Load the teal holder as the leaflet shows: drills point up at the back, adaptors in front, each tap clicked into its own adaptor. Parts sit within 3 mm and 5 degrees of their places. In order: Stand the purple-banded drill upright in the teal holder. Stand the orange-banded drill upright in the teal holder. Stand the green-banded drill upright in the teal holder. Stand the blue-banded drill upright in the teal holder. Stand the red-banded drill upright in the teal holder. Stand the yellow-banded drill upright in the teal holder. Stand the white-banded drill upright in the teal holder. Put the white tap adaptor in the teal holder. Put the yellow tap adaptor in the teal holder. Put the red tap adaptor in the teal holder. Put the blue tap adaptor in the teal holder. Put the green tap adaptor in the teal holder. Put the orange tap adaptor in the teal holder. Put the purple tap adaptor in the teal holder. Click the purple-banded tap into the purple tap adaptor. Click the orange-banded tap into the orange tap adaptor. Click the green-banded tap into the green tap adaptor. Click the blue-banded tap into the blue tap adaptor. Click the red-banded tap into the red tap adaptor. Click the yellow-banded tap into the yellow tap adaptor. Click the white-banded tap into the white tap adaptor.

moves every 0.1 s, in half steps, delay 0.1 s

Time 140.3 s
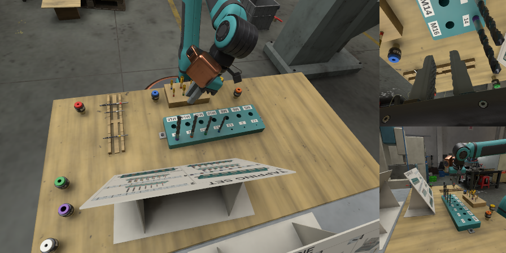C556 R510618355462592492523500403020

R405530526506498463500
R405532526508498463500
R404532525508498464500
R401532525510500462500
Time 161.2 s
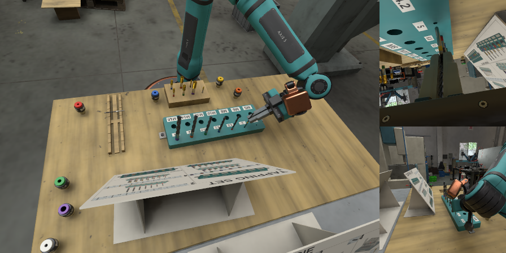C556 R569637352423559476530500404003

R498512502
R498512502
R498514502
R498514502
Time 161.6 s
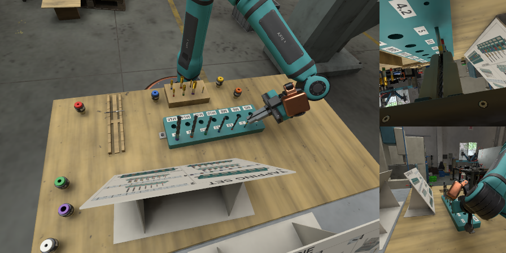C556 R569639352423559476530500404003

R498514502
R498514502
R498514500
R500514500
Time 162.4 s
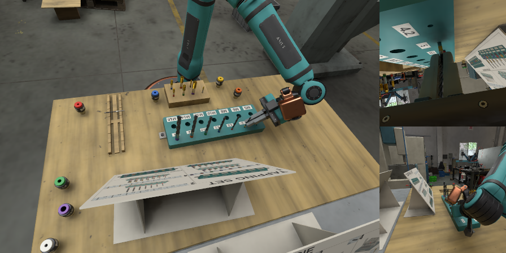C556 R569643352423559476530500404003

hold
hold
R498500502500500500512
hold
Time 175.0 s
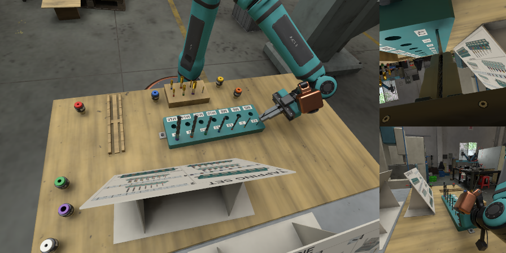C556 R582640356420550467538500408003

R498514502
R498514502
R498514502
R498514502
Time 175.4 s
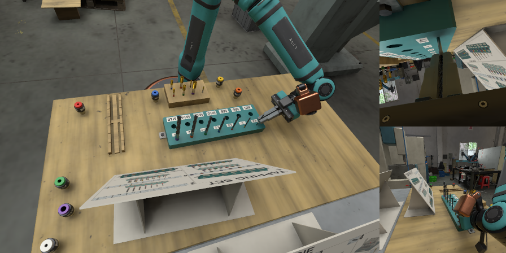C556 R582642356420550467538500408003

R498514502
R498514502
R498512500
hold
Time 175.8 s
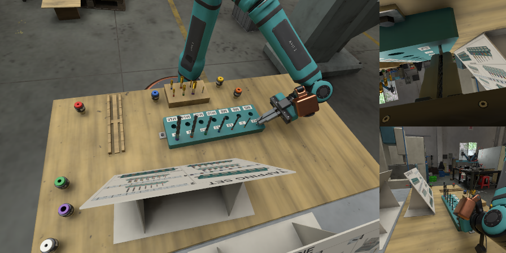C556 R582645356420550467538500408003

hold
hold
R498500502500500498512
hold
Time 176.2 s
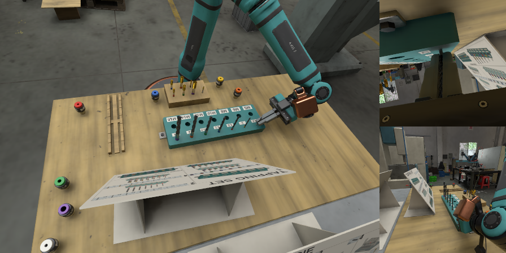C556 R582645356420550467538500408003

hold
hold
R506490503
R522476510
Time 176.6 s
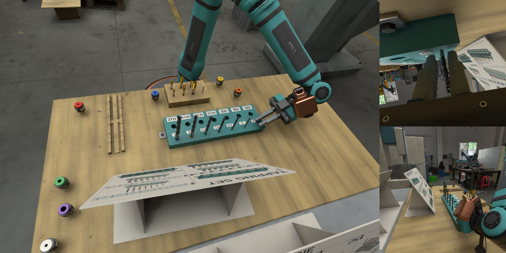C556 R582646356420550467538500408015

R530450514
R528418513
R515386509500500500532
R501360504
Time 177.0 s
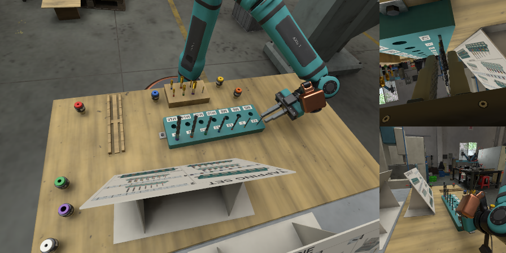C556 R586638358420550467538500408015

R486346499500498500500
R467342494500496498500
R441348487501490496500
R414364479504486493500
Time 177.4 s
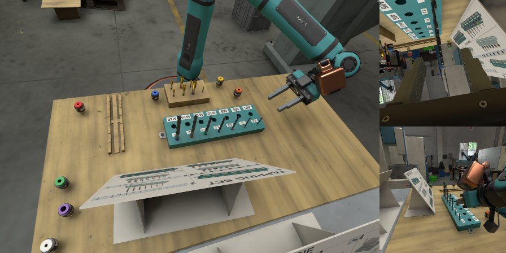C556 R585616357421551466539500408047

R387386474504480491500
R366410468505476489500
R352434467505474487500
R344454465508472488500
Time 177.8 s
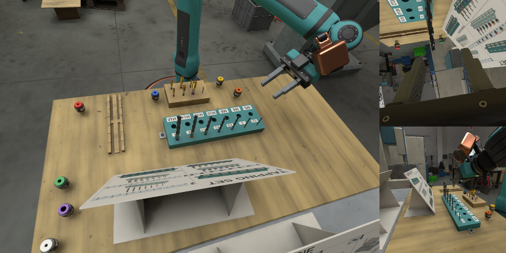C556 R568599353428557460548500412047

R342470461508472488500
R341482458508470488500
R346488454507472488500
R355490452507472488500
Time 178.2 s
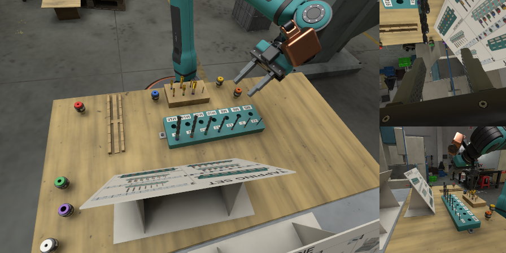C556 R544594347438564454560501420047

R363492448507474490500
R370494442507476490500
R373494436506476492500
R376494431507478492500
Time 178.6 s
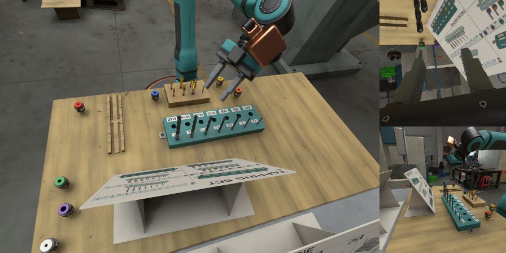C556 R523593338449570450570500429047

R376494427507478492500
R376494420507478493500
R372494411507478493500
R368494403509478491500
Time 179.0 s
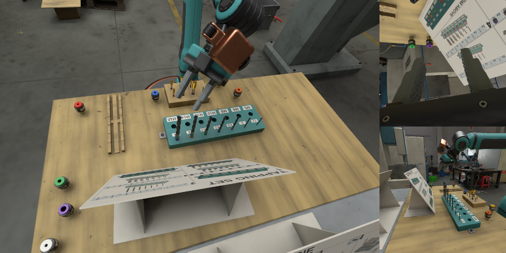C556 R505592327458574448578500438047

R367494394510478493500
R367494391509478495500
R371494386510478495500
R372496385510480495500
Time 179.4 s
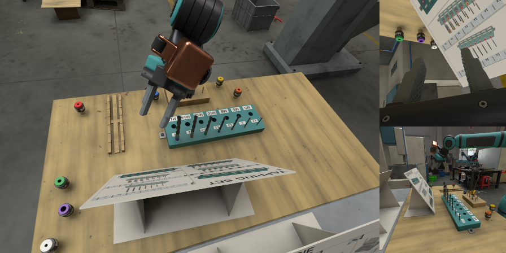C556 R486592311468579448585500447047

R376496380510480495500
R378498379510480496500
R381500378508480494500
R381504379510480496500
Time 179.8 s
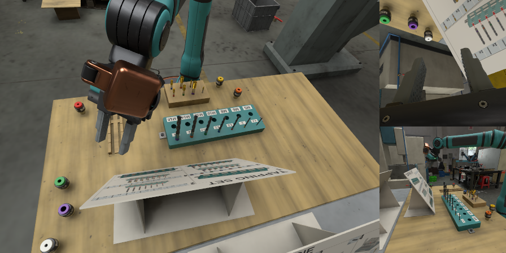C556 R467591292476583449590500457047

R385508380509480498500
R386516382509482498500
R390524386509482498500
R393536391507482496500
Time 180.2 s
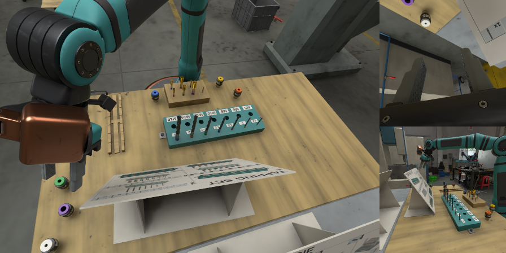C556 R449593273483586452594500467047

R402554399508484497500
R412572411506486498500
R431592429504488499500
R448610448504492499500
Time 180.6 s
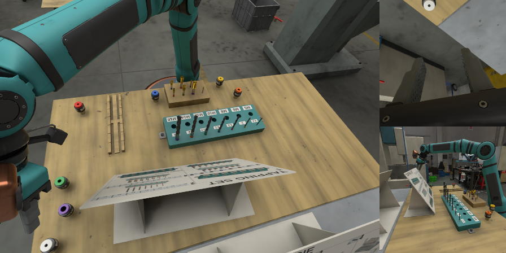C556 R434602258488588455597500475047

R469622470503494500500
R484632484
R494632495
R498628501
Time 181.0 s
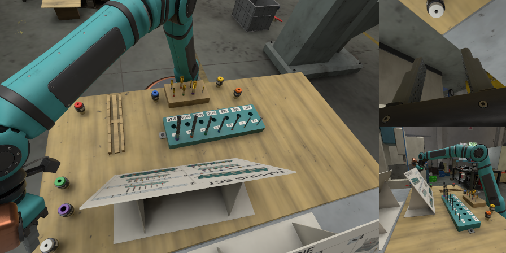C556 R429621252490589456598500478047

R499612503
R501588504
R502554503
hold
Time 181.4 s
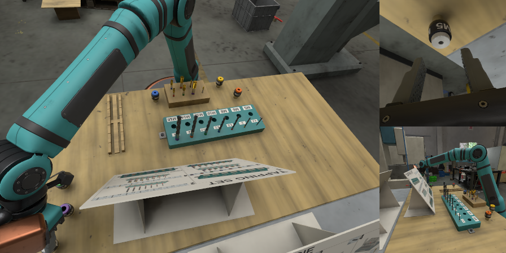C556 R429638252490589456598500478047

R501506502
hold
hold
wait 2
R502496503
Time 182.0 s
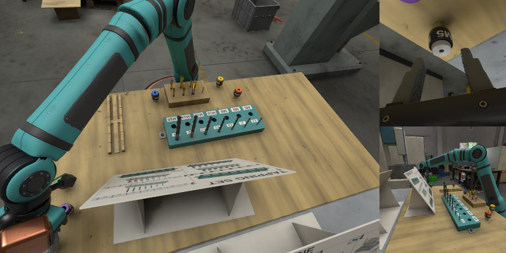C556 R429640252490589456598500478047

R503496505
hold
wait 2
R500514500
R499532498
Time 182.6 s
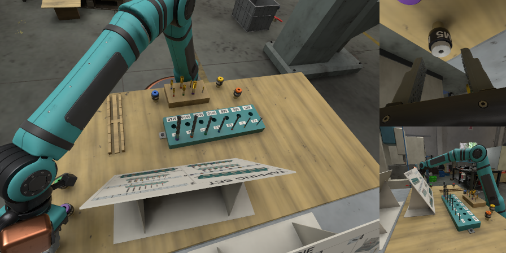C556 R429640252490589456598500478047

R498546497
R499546498
R500532500
hold
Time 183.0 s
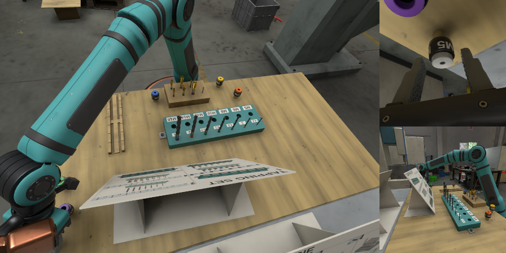C556 R429646252490589456598500478047

hold
R499498503500500500460
R499496503500500500460
R499496503500500500465
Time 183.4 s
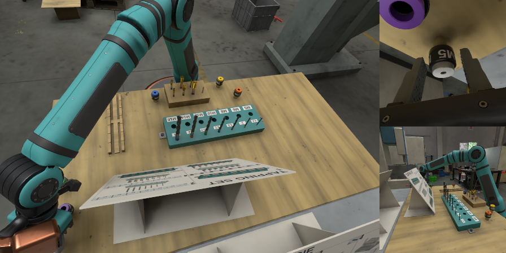C556 R429649252490589456598500478034

hold
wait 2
R502476503
R501452504
R495416506
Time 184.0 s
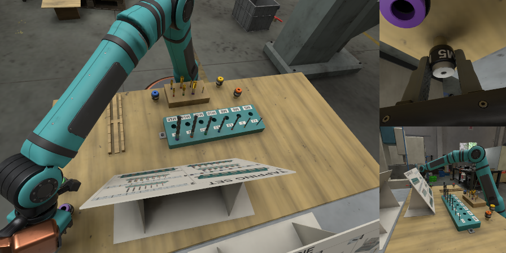C556 R429648252490589456598500478031

R491390511
R486366519
R489354527
R498348540
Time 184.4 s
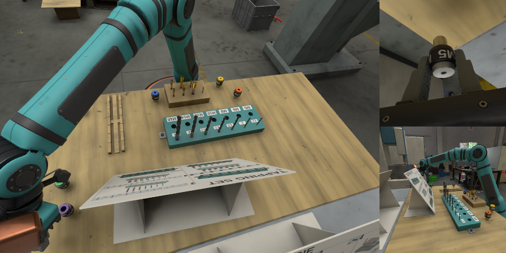C556 R427635253490589456598500478031

R511352551
R527362569
R545376583
R562398598
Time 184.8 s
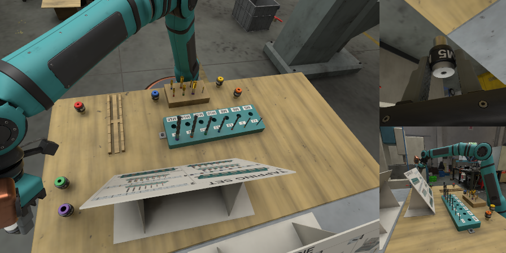C556 R428613259490589456598500478031

R576418608
R588440612
R598458615
R607472611
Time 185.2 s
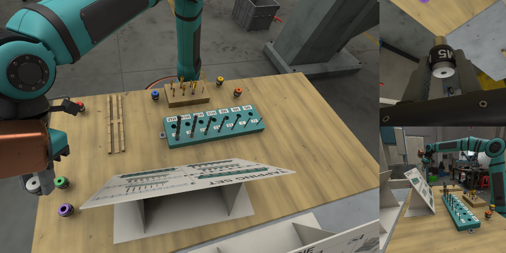C556 R440598276490589456598500478031

R612482608
R619490603
R622496600
R626500598
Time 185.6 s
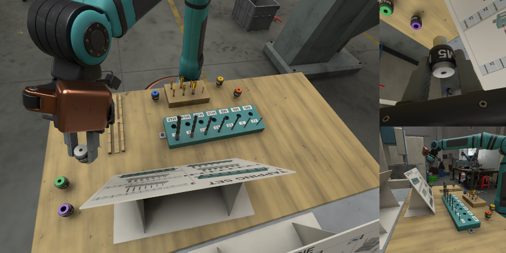C556 R457596292490589456598500478031

R626502595
R627504592
R629508591
R630510590
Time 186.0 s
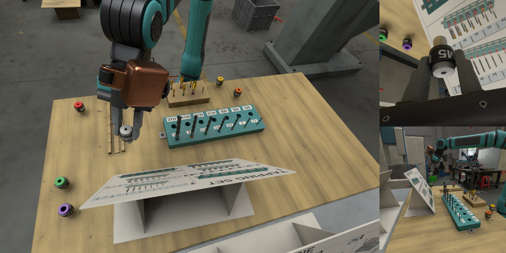C556 R474597305489589456598501478031

R629512588
R631514587
R630514585
R632516584
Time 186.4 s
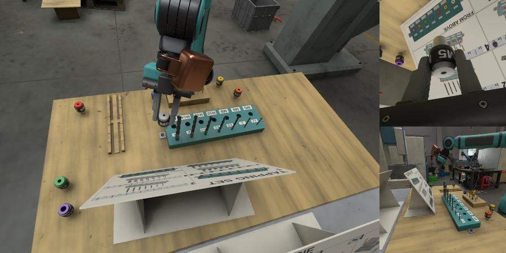C556 R497599319489589456597501478031

R632516584
R632520584
R631520582
R632522581
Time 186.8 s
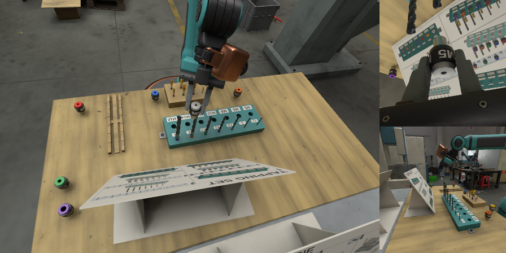C556 R517603332489589456597501478031

R632522581
R631524579
R630524580
R628528579
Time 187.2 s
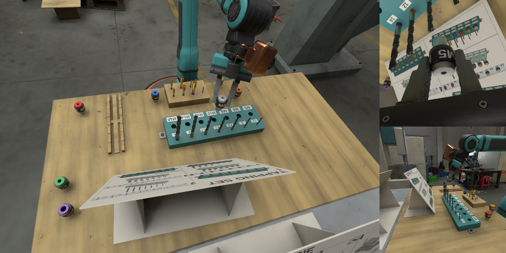C556 R537606344489589456597501478031

R627528577
R626532576
R624534572
R621540572
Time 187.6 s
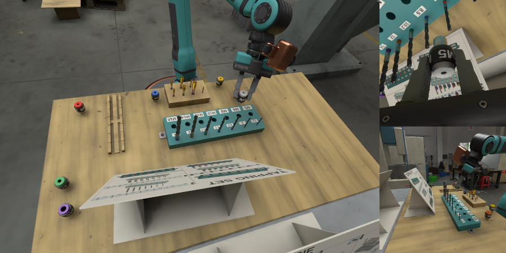C556 R556611356489589455598501478031

R615548568
R604560562
R587576552
R558594535
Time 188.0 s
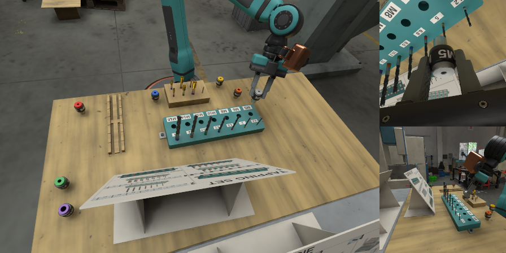C556 R573619365489589455598501478031

R532604522
R514598510
R503580505502500499500
R499550503
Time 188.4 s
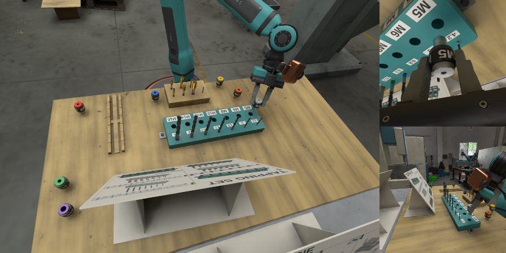C556 R579635369490589456598500478031

hold
R499508503
hold
hold
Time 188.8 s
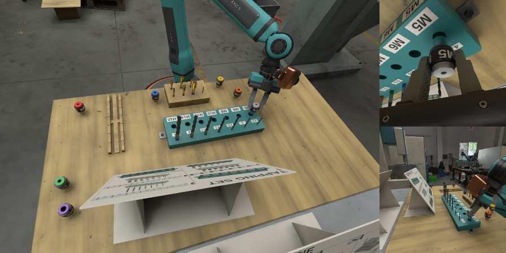C556 R579639369490589456598500478031

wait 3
R498498501
hold
hold
R498498501
R496500501
R496502501
R497506502
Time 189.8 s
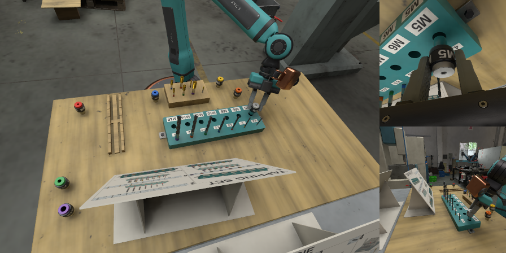C556 R579640369490589456598500478031

R498510501
R499512503
R499514503
R499514503
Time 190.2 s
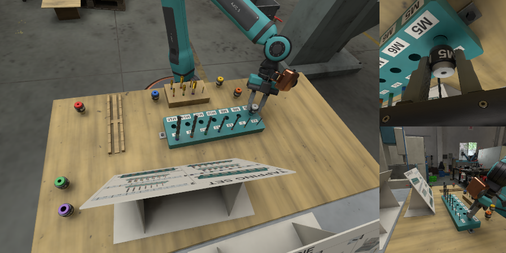C556 R579642369490589456598500478031

R499514503
R498512501
R498512501
R498512501
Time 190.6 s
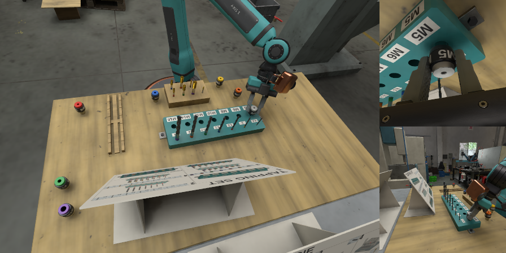C556 R579644369490589456598500478031

R499514503
R499510503
hold
hold
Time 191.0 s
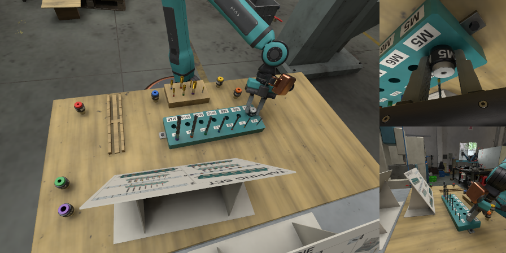C556 R579647369490589456598500478031

hold
R498500501500500500510
R498500501500500500509
hold
hold
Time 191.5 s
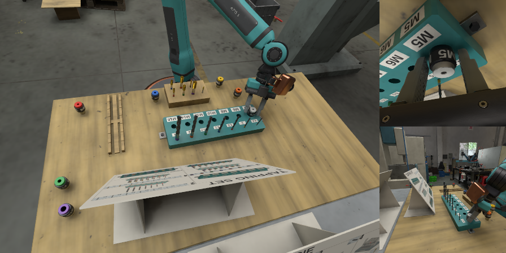C556 R579647369490589456598500478040

hold
R498480501
R499454503
R486438522503500498500
R467438552509500496507
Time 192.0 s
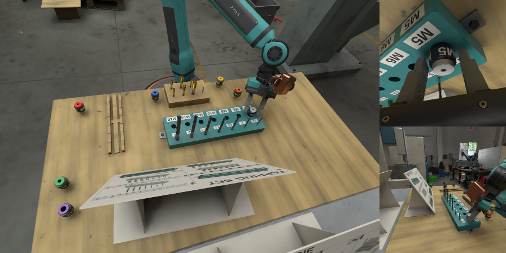C556 R578645369490589456598500478040

R446452584517500496500
R430466610521500495500
R422480622524500495500
R417486630524500495500
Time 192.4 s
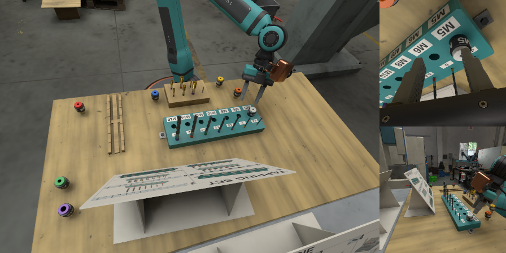C556 R572637378492592462598500478047

R417490630525500496500
R417492631525500495500
R421500624526500496500
R427508616524500496500
